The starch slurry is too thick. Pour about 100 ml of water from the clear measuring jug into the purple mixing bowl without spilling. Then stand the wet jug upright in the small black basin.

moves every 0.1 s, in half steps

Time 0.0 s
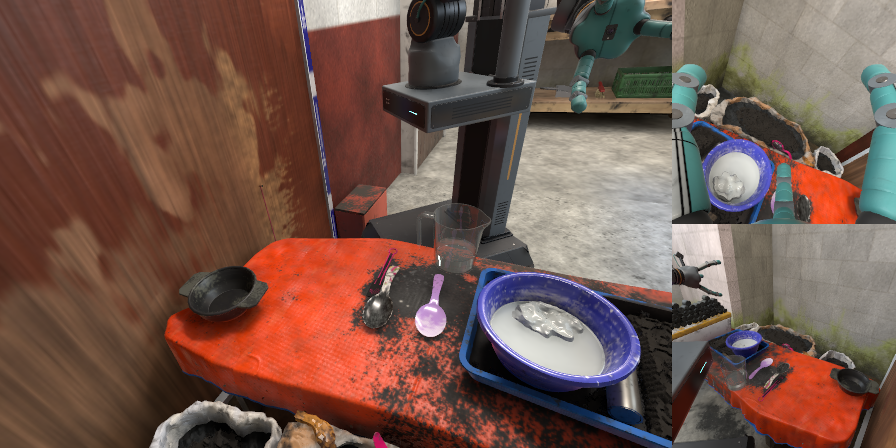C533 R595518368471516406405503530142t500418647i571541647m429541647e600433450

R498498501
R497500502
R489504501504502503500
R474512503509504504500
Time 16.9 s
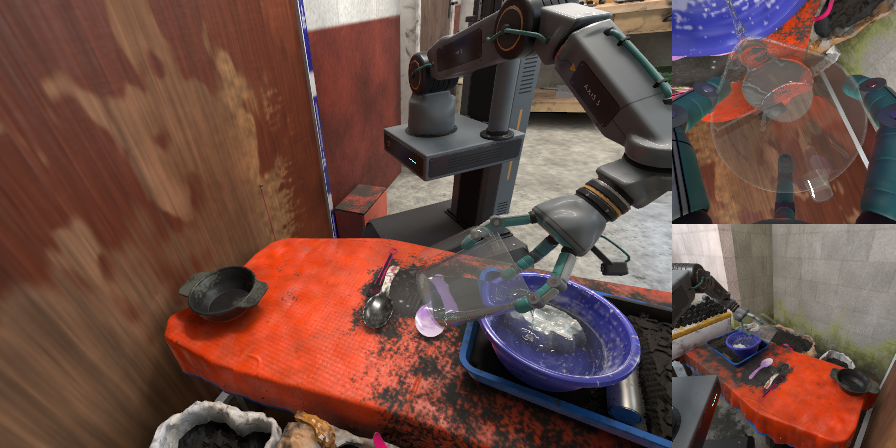C533 R554589345429570496443439446112t500439647i557533647m445534648e586510416

R472476507495502455500t502520500
R461476508494506453500t502520501
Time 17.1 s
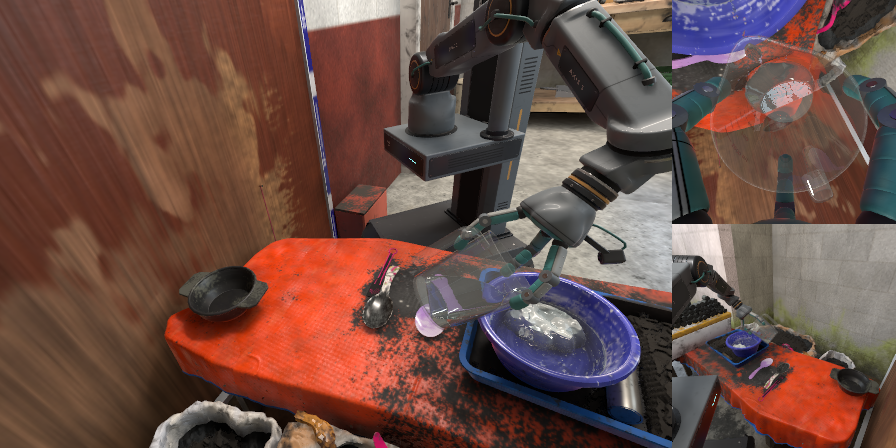C533 R552588345436576496437444446112t500439647i557534647m444534648e581504418

R444478515490510453500t502519501
R423480522489518456500t502519501m536488497
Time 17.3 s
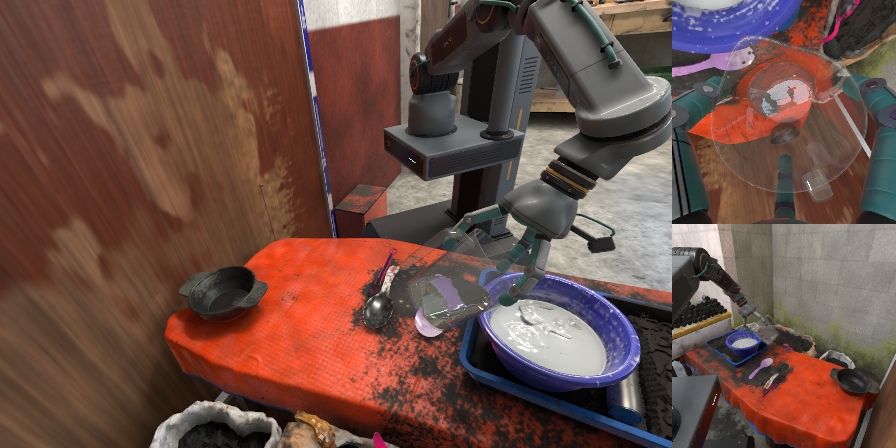C533 R548586346449586495427454450112t500439647i557534647m444534648e576499419

R397484532487528464500t502520500
R378488540488536470500t502520500
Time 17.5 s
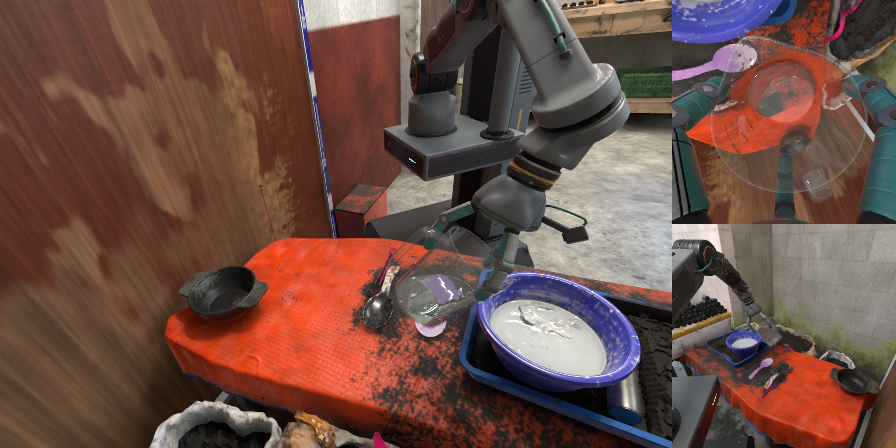C533 R540586348458591496419460457112t500439647i556534647m444534648e568494421

R365492546489542476500t502520500
R360494548489544481500t502519501
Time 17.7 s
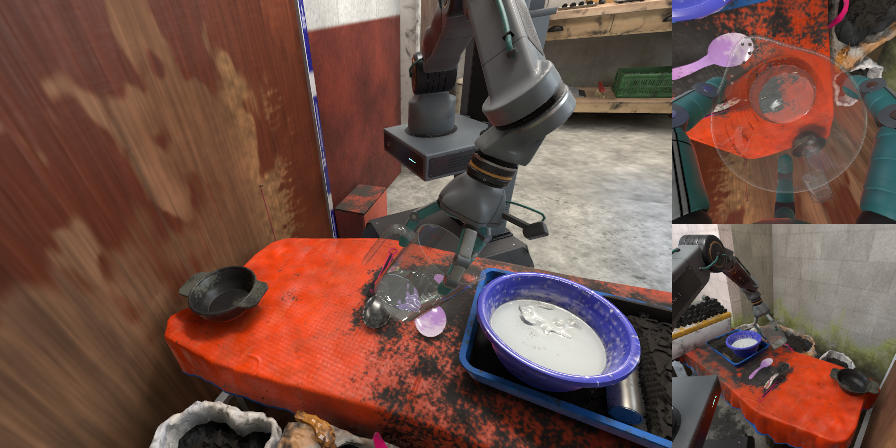C533 R532585351463593497413464465112t500439647i556534647m444534648e560491423

R358494549489544481500t502519501
R358496549490544483500t502519501
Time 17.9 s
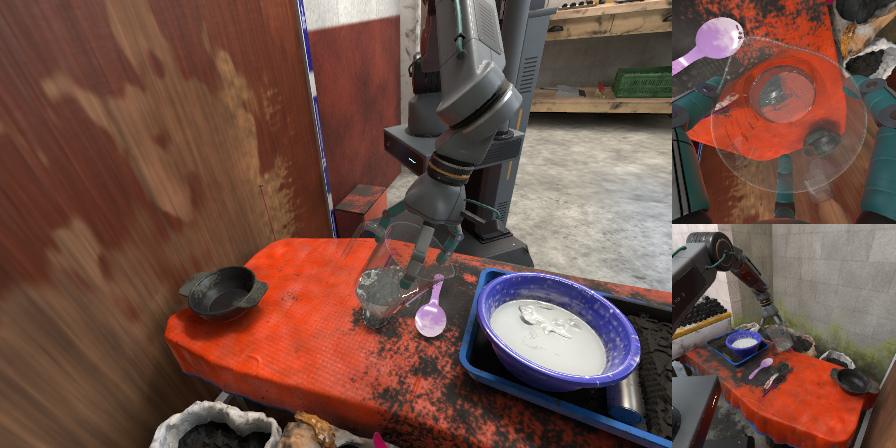C533 R518585356469595499407469480112t500439648i556534647m444534648e553489425

R356496550489544481500t502519500
R357496552490546483500t502519500
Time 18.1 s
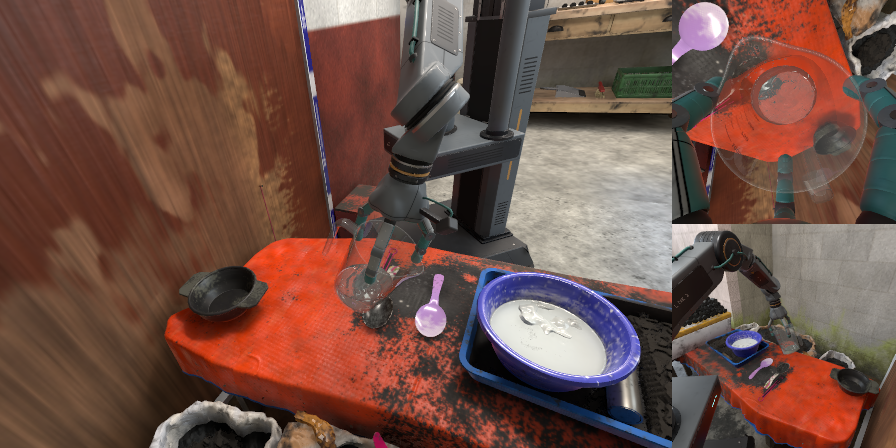C533 R507586360474597500404474493112t500439647i556534647m444534648e545489427

R357494552490546483500t502519500m536488497
R359494551489546484500t502519501
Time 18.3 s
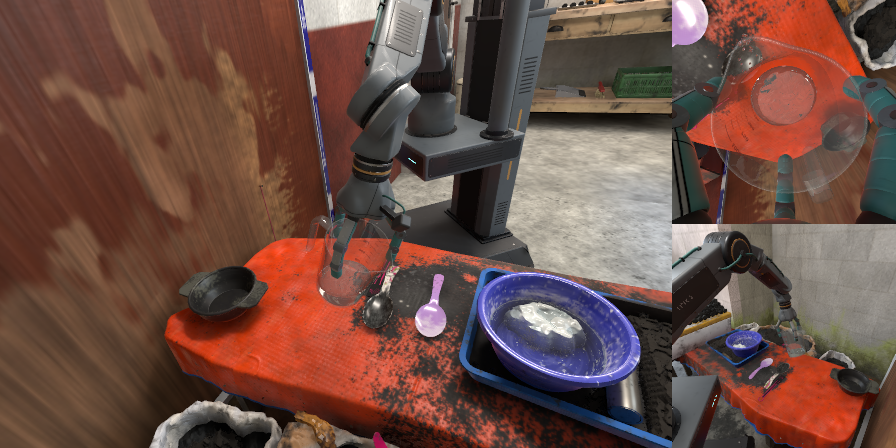C533 R495585363479598500402479506112t500439647i556534647m444534648e537490429

R359496551487544484500t502519501m536489497
R359496551483544486500t502518500
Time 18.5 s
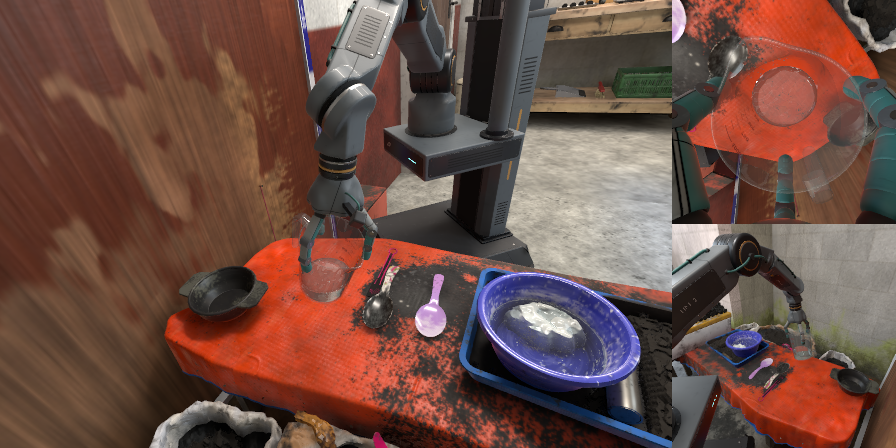C533 R484586367484599499403484519112t500439648i556534647m444535648e529491431

R359496551482544489500t502519500
R359496551480544493500t502518500
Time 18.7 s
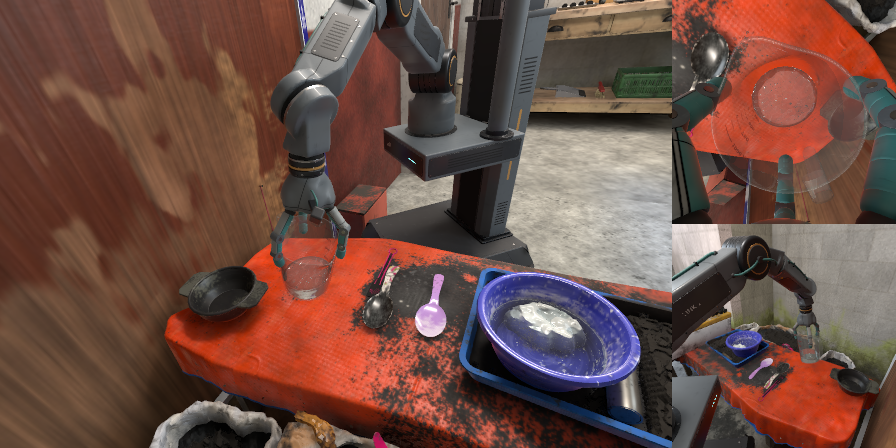C533 R473586371487599496406489531112t500440648i556534647m444535648e522492434

R359496551480544493500t502518500
R360496553479544496500t502518500
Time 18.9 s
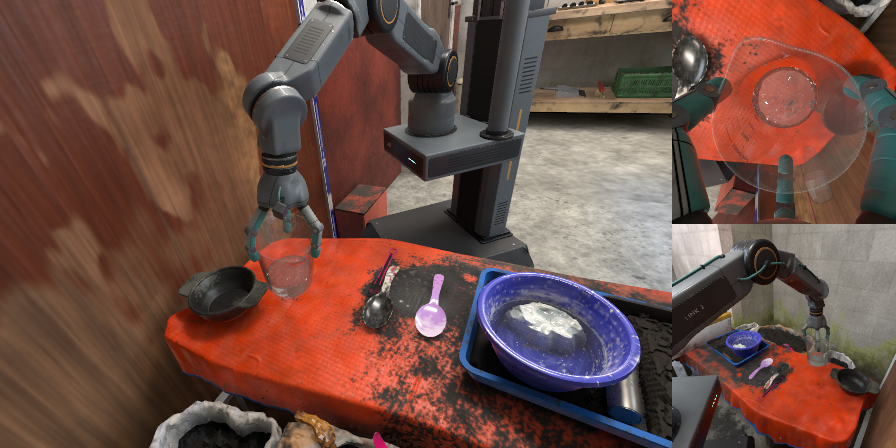C533 R462586375488599492410493543112t500440648i556535647m444535648e515494438

R360496553478544494500t502518500
R360496553479544496500t502518500m536489497
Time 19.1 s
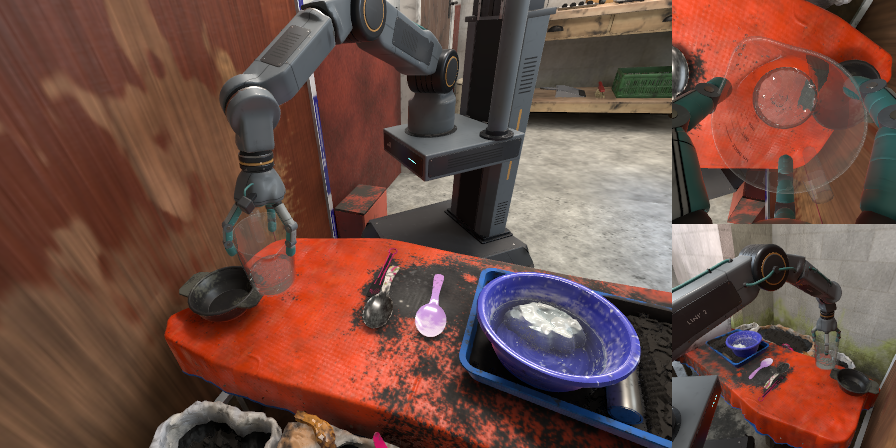C533 R451586379489599487416497554112t500440648i556535647m444535648e509497441

R360496553478546494500t502518500
R362496552479544496500t502517500
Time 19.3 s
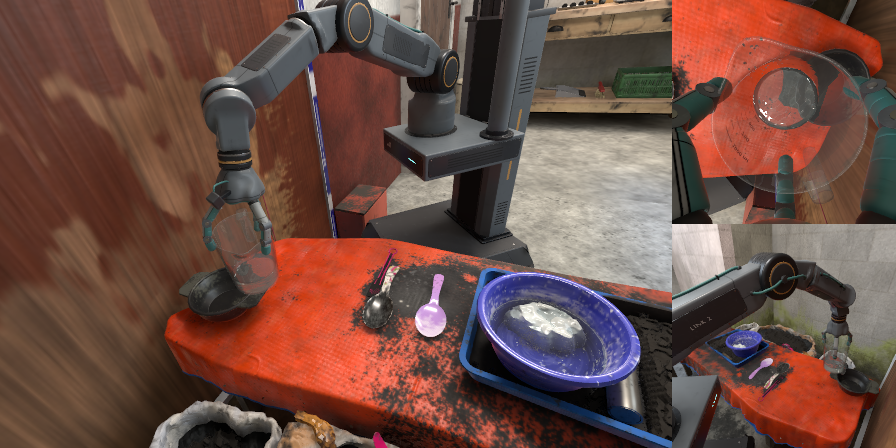C533 R439586382489598483424502564112t500440648i556535647m444535648e502501445

R364496551479544496500t502517500
R371496549481540495500t502517500
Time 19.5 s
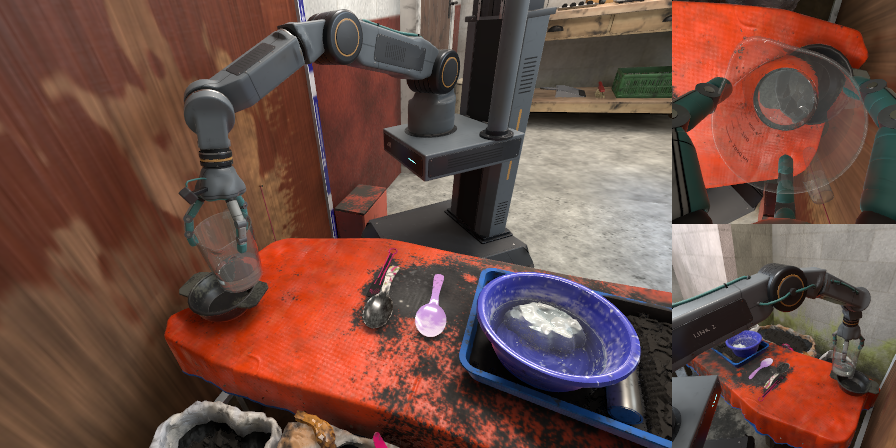C533 R428586386488597479432507573112t500440648i556535647m444535648e496506448

R393496542484534495500t502517500m536489497
R419494531486526496500t502517500
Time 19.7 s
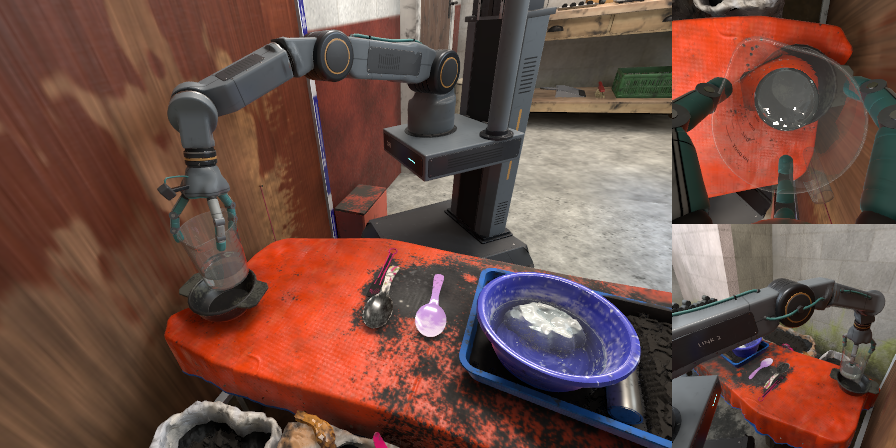C533 R420586389488596476439512579112t500440648i556535647m444535647e491514451

R453494519491516500500t502517500
Rt502517500
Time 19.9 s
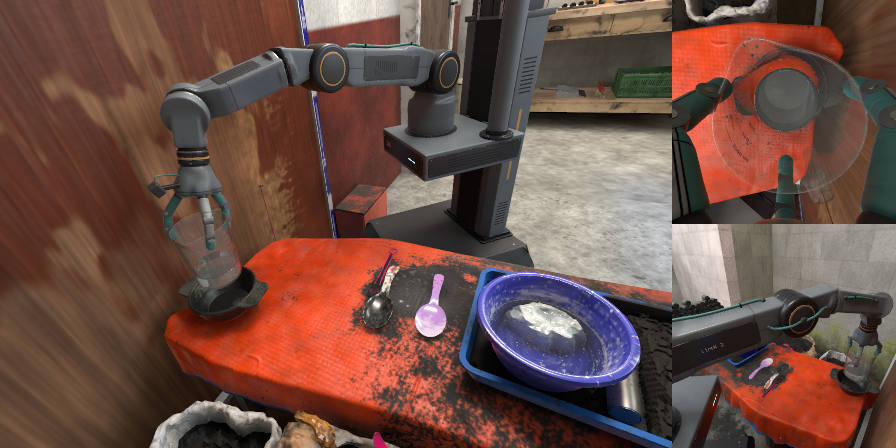C533 R416586391487596474443514581112t500440648i556535647m444535647e488520452

Rt502517500
Rt502517500
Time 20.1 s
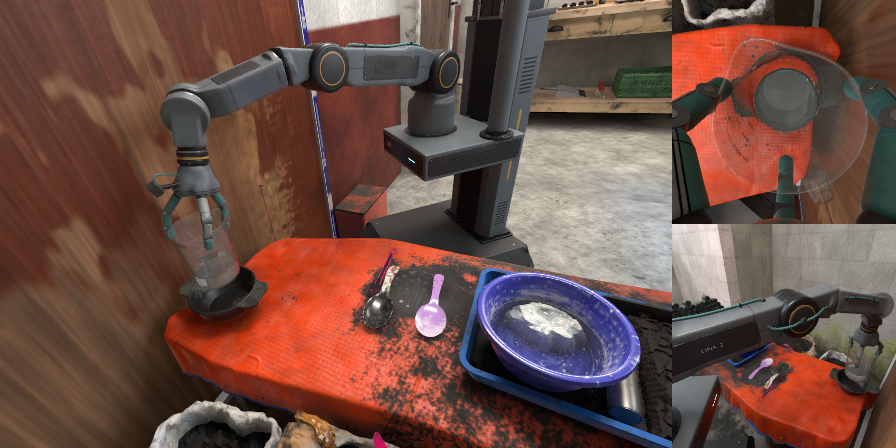C533 R415586391486596474443514581112t500440648i556535647m444535647e488520453

R499494503500500500500t502517500
Rt502517500
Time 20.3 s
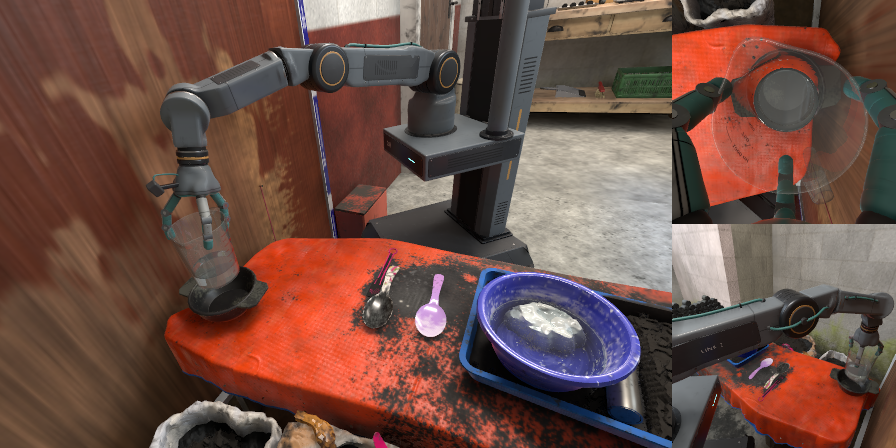C533 R415586391486596474443514581112t500440648i556535647m444535647e488520453

R501496502499500498500t502517500
Rt502517500
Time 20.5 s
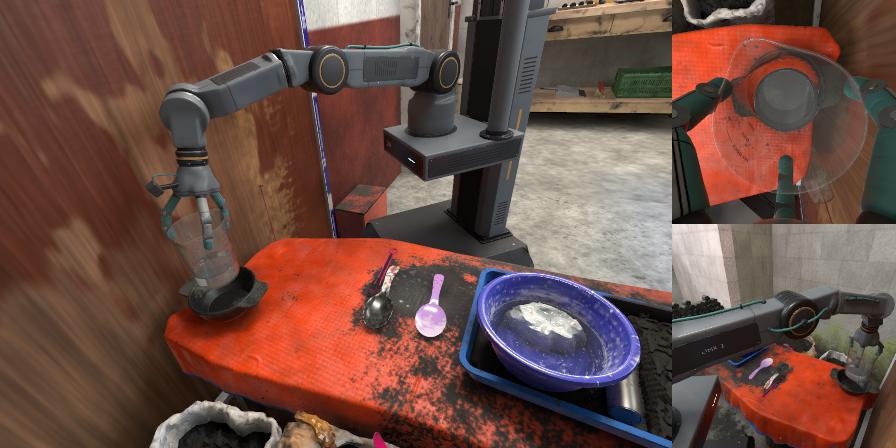C533 R415586391487596474443514581112t500440648i556535647m444535647e488521453

Rt502517500
Rt502517500
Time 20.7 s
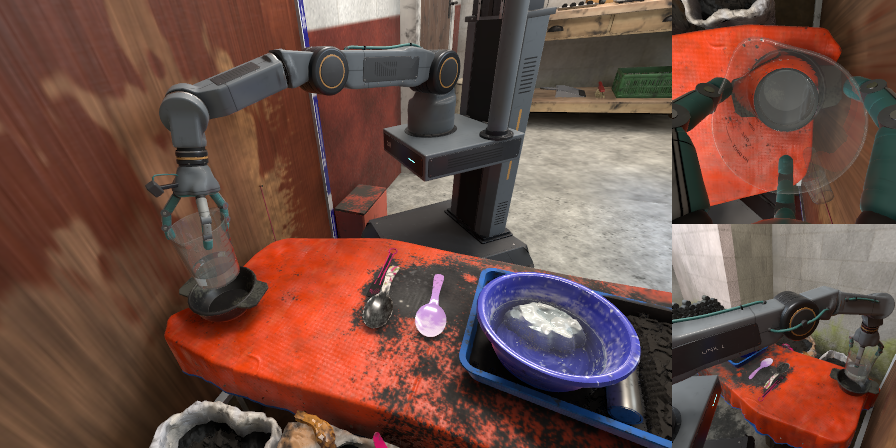C533 R415586391487596474443515581112t500440648i556535647m444535647e488522453

Rt502517500
Rt502517500
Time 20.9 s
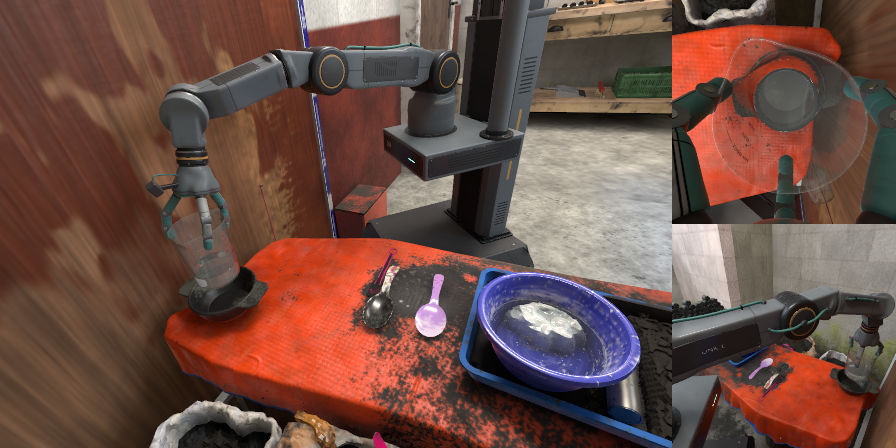C533 R415586391487596474443515581112t500440648i556535647m444535647e488522453

Rt502517500
R504492503t502517500m537490497
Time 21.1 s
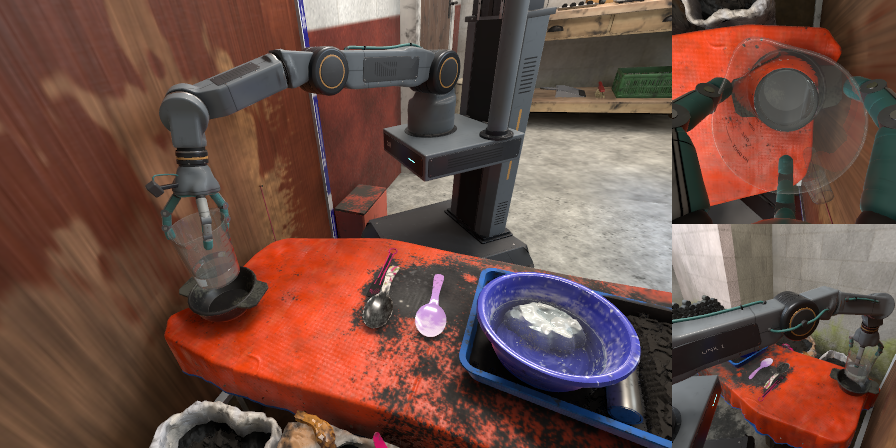C533 R415586391487596474443515581112t500440648i556535647m444535647e488522453

Rt502517500
Rt502517500
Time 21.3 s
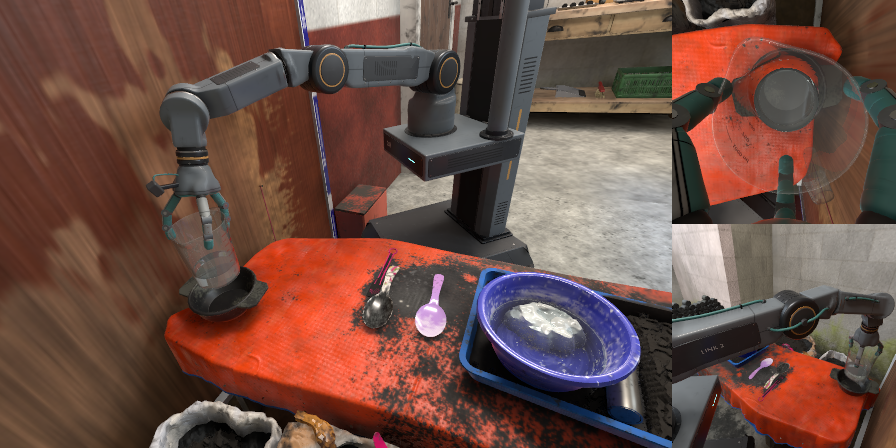C533 R415586391487596474443515581112t500440648i556535647m444536647e488521453

Rt502516500
Rt502516500
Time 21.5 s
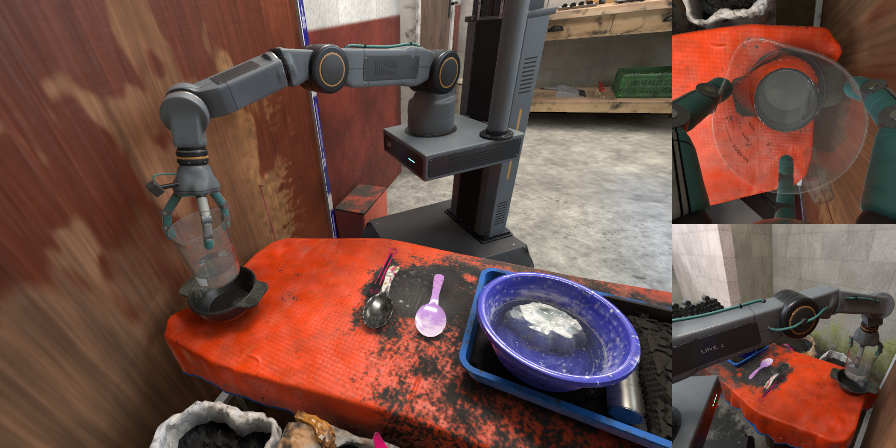C533 R415586391487596474443515581112t500440648i556535647m444536647e488521453

Rt502516500i458478496
R501494502t502516500
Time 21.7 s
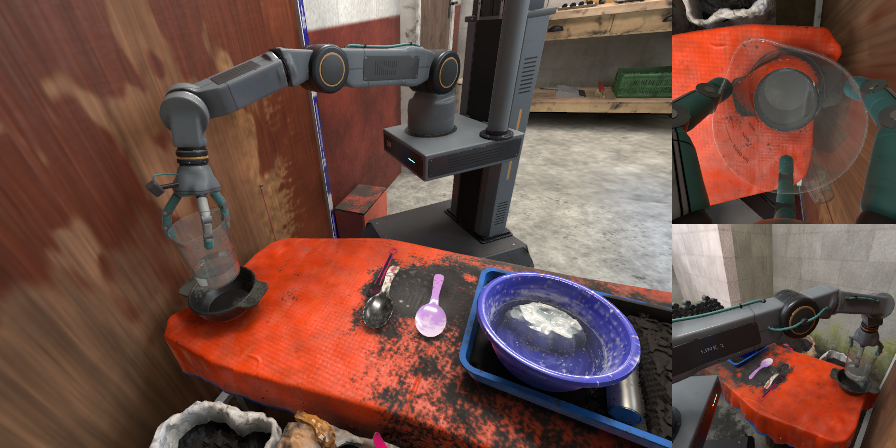C533 R415586391487596474443515581112t500440648i556535647m444536647e488521453

R514494497503496501500t502516500
R534496490506490503500t502516500m537489497
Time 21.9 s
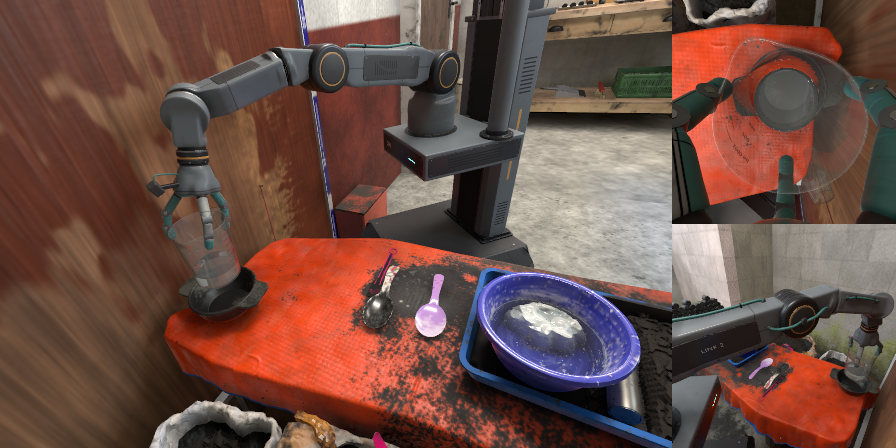C533 R416586390487596474443514581112t500440648i556535647m444536647e488520453

R566496479512480505500t502516500
R594496471517472506500t502516500
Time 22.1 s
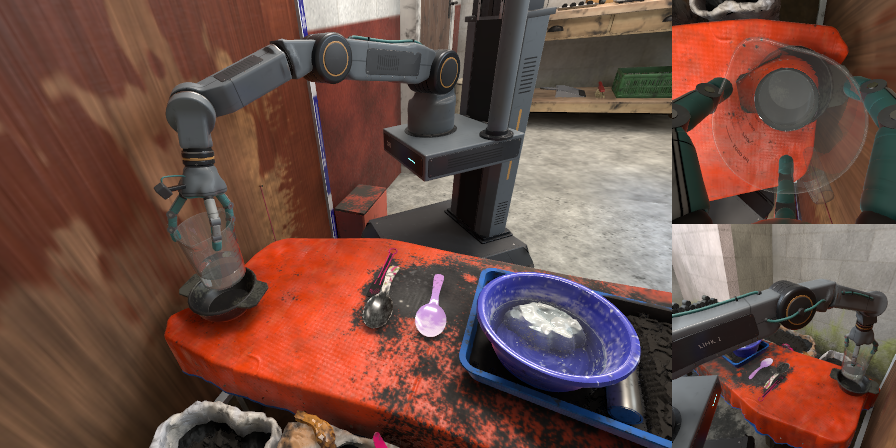C533 R419586389487596476440512579112t500440648i556535647m444536647e490515451

R616496462522464506500t502516500
R627496461524460507500t502516500
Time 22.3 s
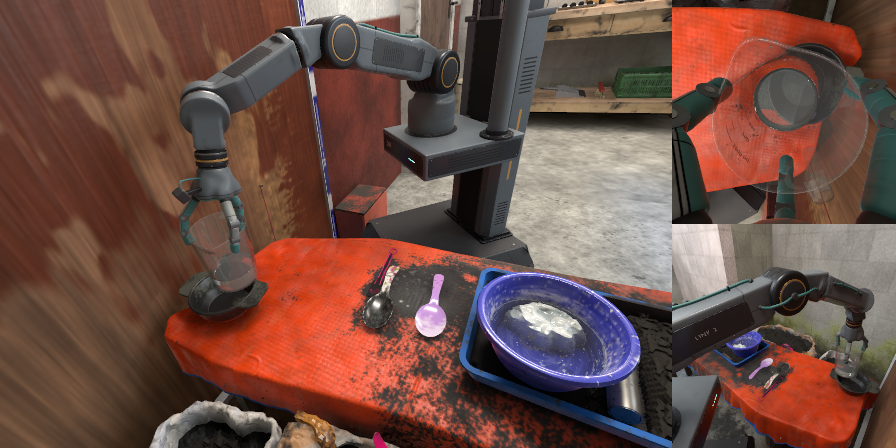C533 R428586386487597480433507574112t500440648i556535647m444536647e495508449

R632496458524460507500t502516500
R634496457525460509500t502516500
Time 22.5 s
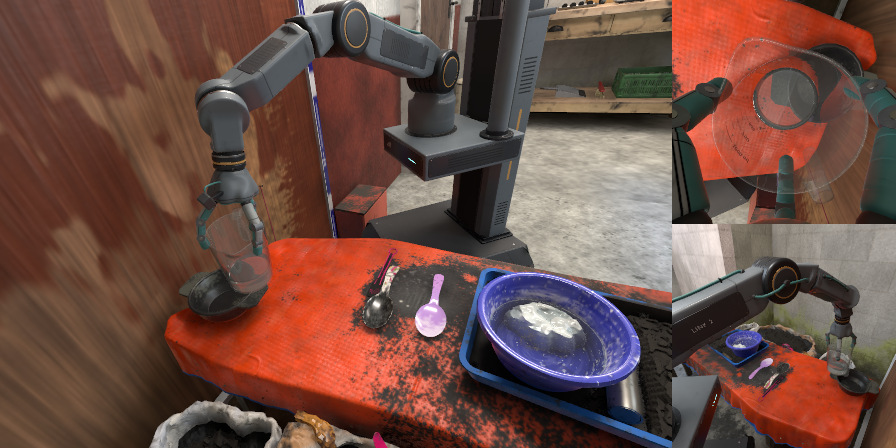C533 R441587382487598486423499564112t500440648i556535647m444536647e501503445

R634496457525458509500t502516500
R635498459525458509500t502516500
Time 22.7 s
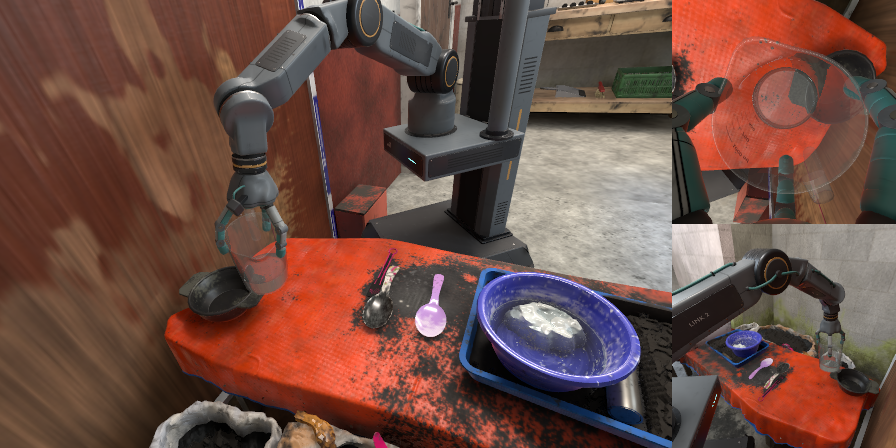C533 R451587379486599492416493554112t500440647i556535647m444535648e507499442

R634498457524458507500t502516500
R634498457524460507500t502516500
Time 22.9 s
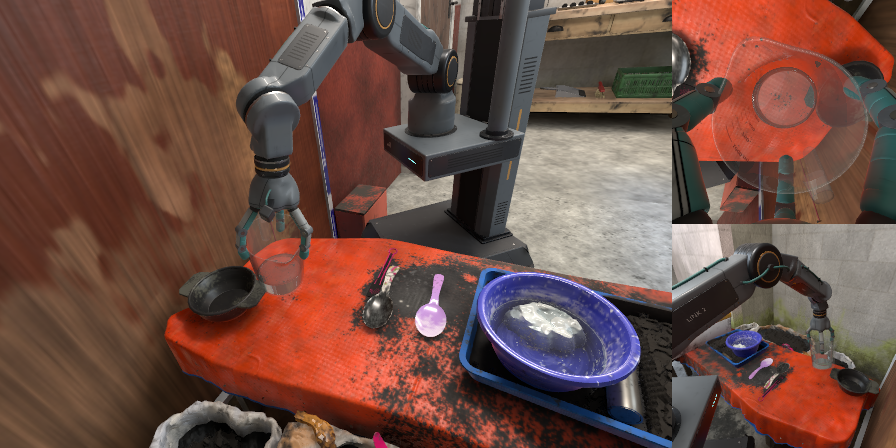C533 R462587375484599496411487543112t500440647i556535647m444535648e513496438

R636498456525460509500t502516500
R636498456524458510500t502516500
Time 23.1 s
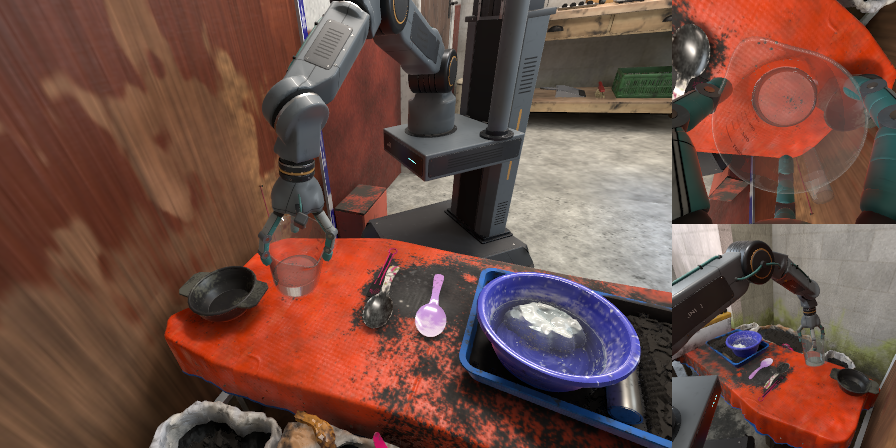C533 R473587372482598501407483532112t500440647i556535647m444535648e520495434

R638498455521458513500t502516500
R638496455519458517500t502516500
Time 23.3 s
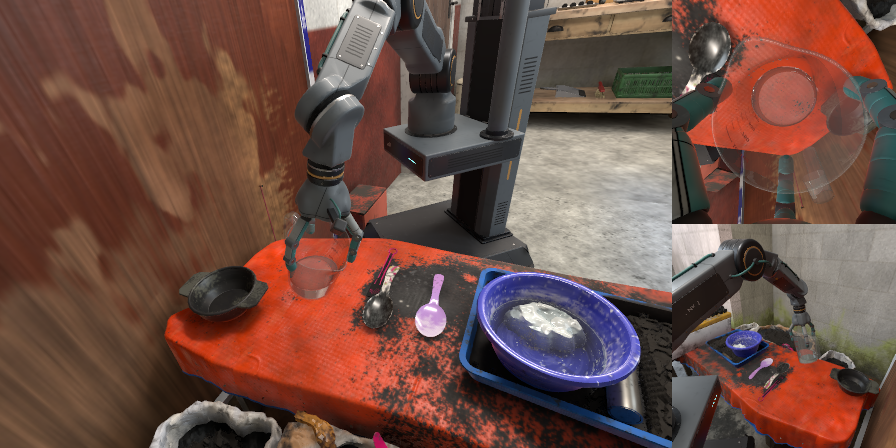C533 R483587368478597505405478520112t500440647i556535647m444535648e527494431

R638498455518458520500t502516501
R638498455516458521500t502516501
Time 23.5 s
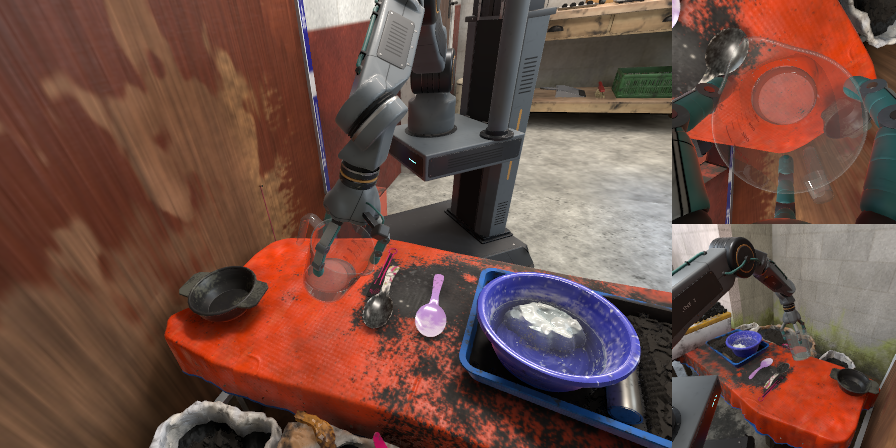C533 R494588365472596506404472507112t500440648i556535647m444535648e534493428

R638498455514458522500t502516500
R638498455513460523500t502517500
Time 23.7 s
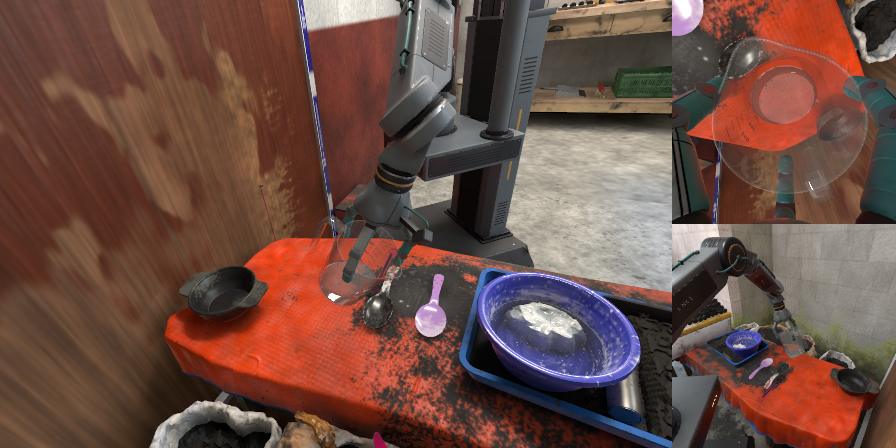C533 R505588361466594506406466495112t500440648i556535647m444535648e542492425

R636498456511460524500t502517500
R636500456511460524500t502516500
